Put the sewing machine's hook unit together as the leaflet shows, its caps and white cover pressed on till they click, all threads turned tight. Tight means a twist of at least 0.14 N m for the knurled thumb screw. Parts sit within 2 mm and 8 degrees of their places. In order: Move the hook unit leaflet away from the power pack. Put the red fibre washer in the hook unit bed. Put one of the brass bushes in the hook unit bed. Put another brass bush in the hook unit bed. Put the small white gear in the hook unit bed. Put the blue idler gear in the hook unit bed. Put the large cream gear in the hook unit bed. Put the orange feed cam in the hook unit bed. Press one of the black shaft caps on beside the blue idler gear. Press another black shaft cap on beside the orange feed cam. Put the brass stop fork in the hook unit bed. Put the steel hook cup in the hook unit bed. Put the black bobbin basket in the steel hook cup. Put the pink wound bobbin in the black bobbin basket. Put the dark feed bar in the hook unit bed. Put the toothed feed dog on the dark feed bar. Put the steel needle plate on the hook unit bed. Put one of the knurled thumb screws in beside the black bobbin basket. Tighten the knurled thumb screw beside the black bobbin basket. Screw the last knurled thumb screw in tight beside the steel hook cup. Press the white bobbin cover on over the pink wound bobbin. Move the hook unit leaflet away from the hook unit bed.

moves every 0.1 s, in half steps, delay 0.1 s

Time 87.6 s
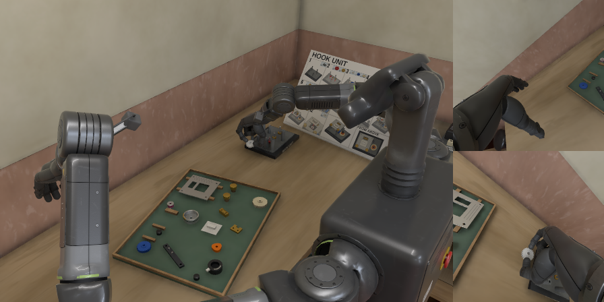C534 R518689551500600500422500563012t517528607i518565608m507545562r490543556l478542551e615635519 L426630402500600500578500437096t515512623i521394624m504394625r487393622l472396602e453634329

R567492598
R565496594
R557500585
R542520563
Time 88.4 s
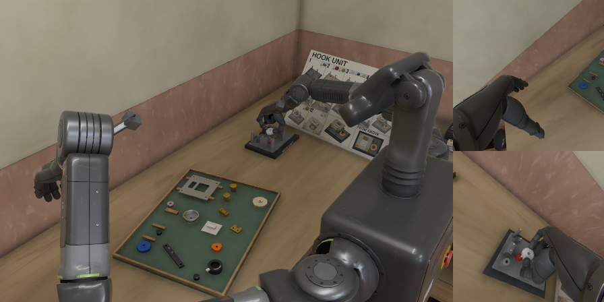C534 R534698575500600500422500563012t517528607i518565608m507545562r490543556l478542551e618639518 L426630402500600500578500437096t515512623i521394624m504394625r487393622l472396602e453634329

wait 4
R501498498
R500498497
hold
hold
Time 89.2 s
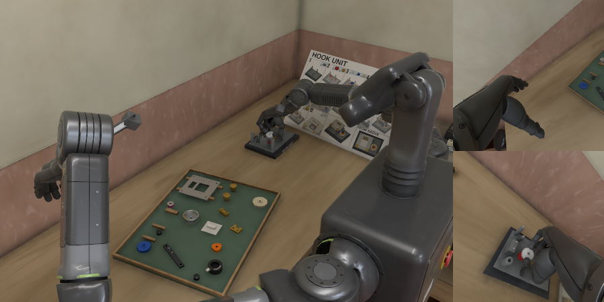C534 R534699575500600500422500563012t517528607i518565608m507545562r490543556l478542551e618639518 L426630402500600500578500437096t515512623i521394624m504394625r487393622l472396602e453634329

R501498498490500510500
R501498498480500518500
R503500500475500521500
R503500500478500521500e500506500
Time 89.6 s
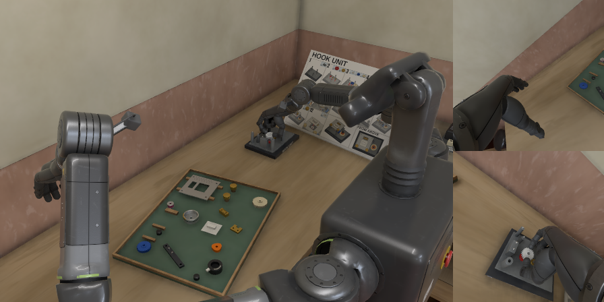C534 R534700575493599492422500563012t517528607i518565608m507545562r490543556l478542551e618640518 L426630402500600500578500437096t515512623i521394624m504394625r487393622l472396602e453634329

R503500500486500514500
hold
R500494497499500502500
hold
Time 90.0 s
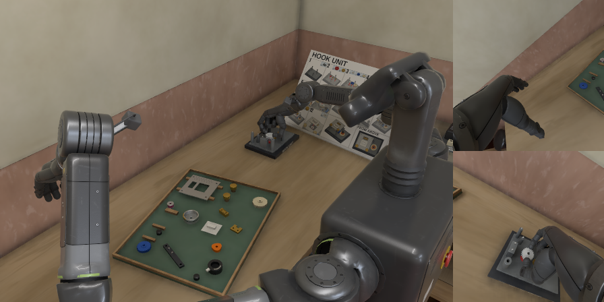C534 R533700574485597483422499563012t517528607i518565608m507545562r490543556l478542551e618641518 L426630402500600500578500437096t515512623i521394624m504394625r487393622l472396602e453634329

hold
R501500498
R501504498
R501508498
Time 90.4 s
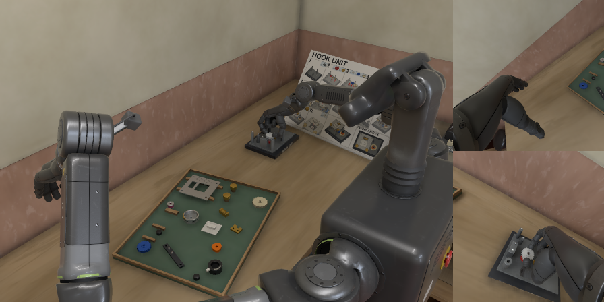C534 R533700574485597483422499563012t517528607i518565608m507545562r490543556l478542551e618641518 L426630402500600500578500437096t515512623i521394624m504394625r487393622l472396602e453634329

R501508498
R501510498
R500512497
R500510497
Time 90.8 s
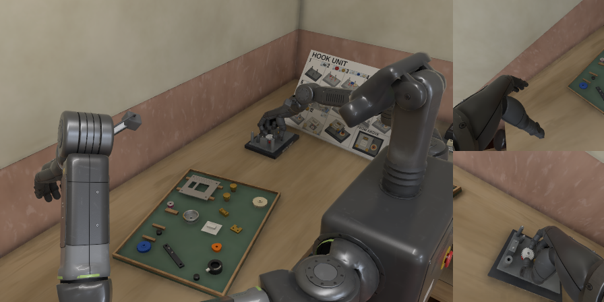C534 R534702574485597483422499563012t517528607i518565608m507545562r490543556l478542551e618642518 L426630402500600500578500437096t515512623i521394624m504394625r487393622l472396602e453634329

R500508497
R500506497
hold
Rt500502499i500497499
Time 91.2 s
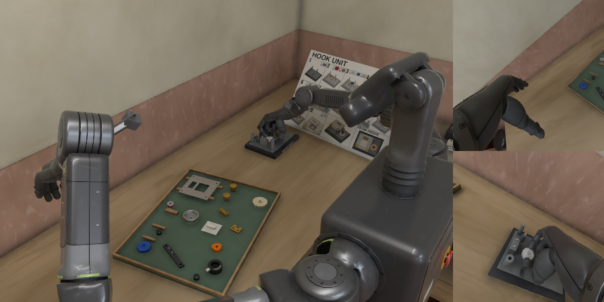C534 R534704574485597483422499563012t517528607i518565608m507545562r490543556l478542551e618643518 L426630402500600500578500437096t515512623i521394624m504394625r487393622l472396602e453634329

Rt501500500i500499500
Rt500499500i500501500
Rt500498500i500502500
R501498498t499497500i500503500
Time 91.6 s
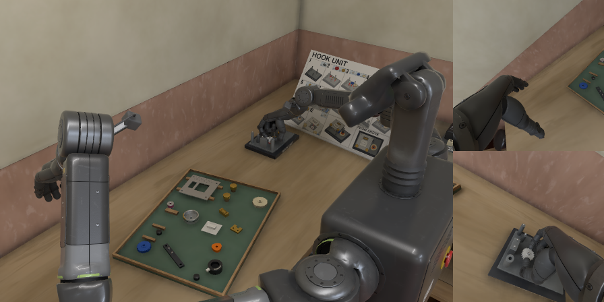C534 R533704574485597483422499563012t518527607i518565608m507545562r490543556l478542551e618643518 L426630402500600500578500437096t515512623i521394624m504394625r487393622l472396602e453634329

Rt500499500m500499505r500499502l500499503
Rm500499506r500498506
Rm500500506r500498504l501498506
Rm500500506r500497504
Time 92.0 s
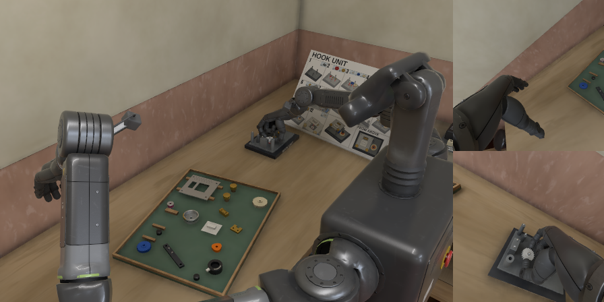C534 R533704574485597483422499563015t517526607i517568608m507544568r490541560l478540555e618643518 L426630402500600500578500437096t515512623i521394624m504394625r487393622l472396602e453634329

Rm500500505r500498504l500500503
Rm500499504l500500502
hold
Rr500501502
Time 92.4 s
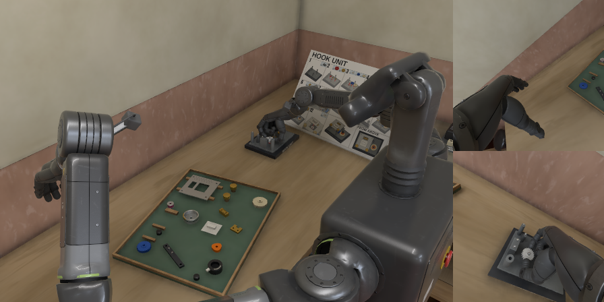C534 R533704574485597483422499563014t517526607i517568608m507543574r490540565l478539559e618643518 L426630402500600500578500437096t515512623i521394624m504394625r487393622l472396602e453634329

R501494498l501500501
R501476498
R500456497
R496430492
R490420481t499498500i499502500
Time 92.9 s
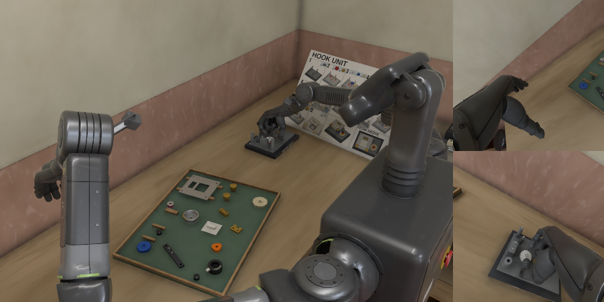C534 R533697574485597483422499563014t517526607i517568608m507543574r490540566l479539560e619641518 L426630402500600500578500437096t515512623i521394624m504394625r487393622l472396602e453634329

R471434456501502498500t499492501i499508499
R450464431503502497500
R436488411504502495500t499495500e489484504
R432498406504504495500
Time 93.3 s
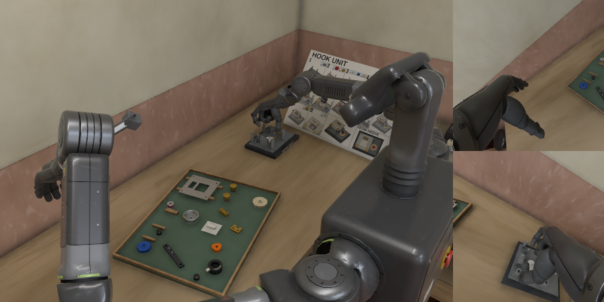C534 R525689563486598485423499564026t516519607i516575607m507543574r490540566l479539560e619637518 L426630402500600500578500437096t515512623i521394624m504394625r487393622l472396602e453634329

R430502402503504497500t500500499
R430502402503504497500
R429504403503504497500
R429504403503504497500e444494506
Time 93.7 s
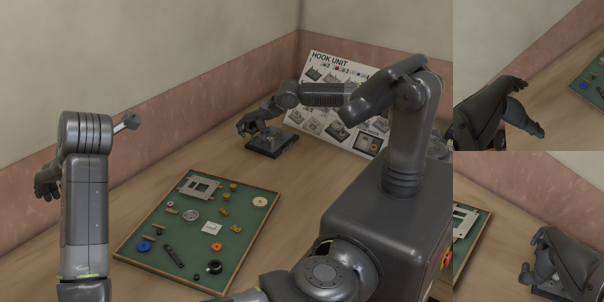C534 R511690545488599487425500566026t516519607i516576607m507543574r490540566l479539560e613636519 L426630402500600500578500437096t515512623i521394624m504394625r487393622l472396602e453634329

R430504402503504497500
R432502403503504497500
R432506403503504497500
R431504405503504497500e413498496
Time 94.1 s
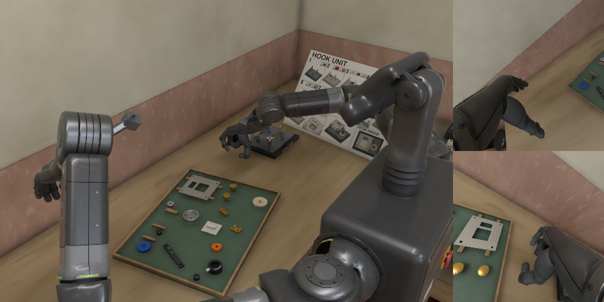C534 R498691526490599490427500568026t516519607i516576607m507543574r490540566l479539560e600636520 L426630401500600500578500437096t515512623i521394624m504394625r487393622l472396602e453634329

R431504405504504495500
R432502406504504495500
R430502402503502497500
R432504403503502497500e402500472
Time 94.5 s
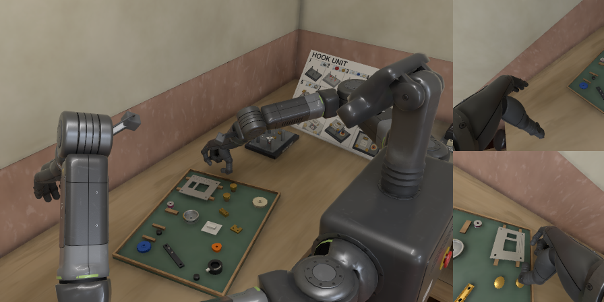C534 R484692508493599492428501570026t516519607i516576607m507543574r490540566l479539560e581636517 L426630401500600500578500437096t515512623i521394624m504394625r487393622l472396602e453634329

R432504403503504497500e398498463
R432502406505504497500e399498456
R432504406505504497500e398502448
R432504406504504495500e400504439
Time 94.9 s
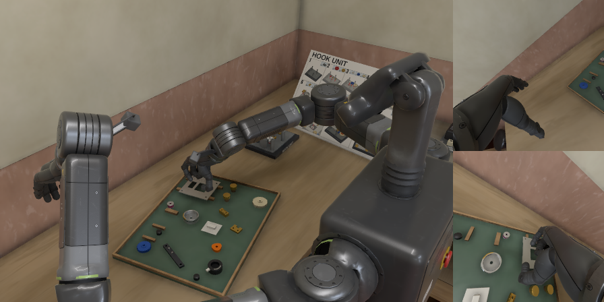C534 R472693491495600494430501571026t516519607i516576607m507543574r490540566l479539560e566636512 L426630401500600500578500437096t515512623i521394624m504394625r487393622l472396602e453634329

R432504406503504497500e405504433
R433504404503504497500e407504424
R435504406504504498500e412504418
R434502407504504498500e417506409
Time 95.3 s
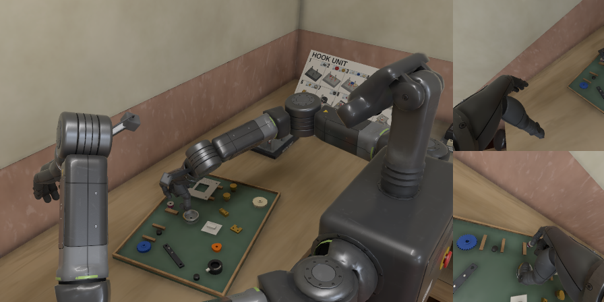C534 R456695471498600497432501574026t516519607i516576607m507543574r490540566l479539560e543637494 L426630401500600500578500437096t515512623i521394624m504394625r487393622l472396602e453634329

R434502407504502498500e423520401
R436504411504502498500e433530396
R448514424504502498500
R460522442503504500500
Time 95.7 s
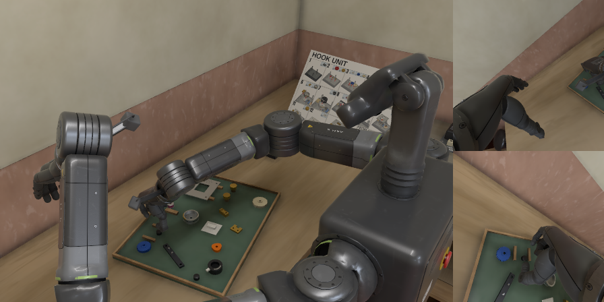C534 R445696455500600499433501575026t516519607i516576607m507543574r490540566l479539560e532640480 L426630401500600500578500437096t515512623i521394624m504394625r487393622l472396602e453634329

R477532465
R490534484
R500524497
hold
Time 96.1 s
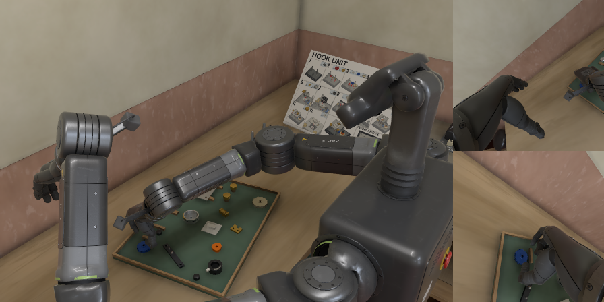C534 R440702449500600500435500576026t516519607i516576607m507543574r490540566l479539560e527645468 L426630401500600500578500437096t515512623i521394624m504394625r487393622l472396602e453634329

hold
hold
hold
hold
hold
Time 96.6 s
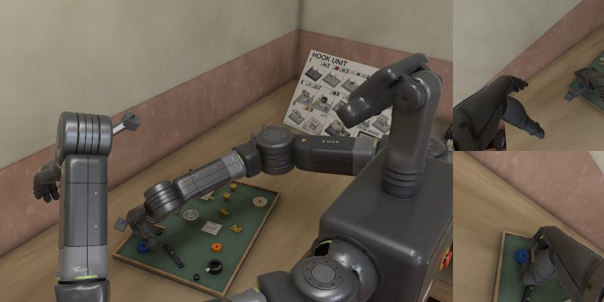C534 R440703449500600500435500576026t516519607i516576607m507543574r490540566l479539560e527645468 L426630401500600500578500437096t515512623i521394624m504394625r487393622l472396602e453634329

R505496504
hold
R504496501
hold
hold
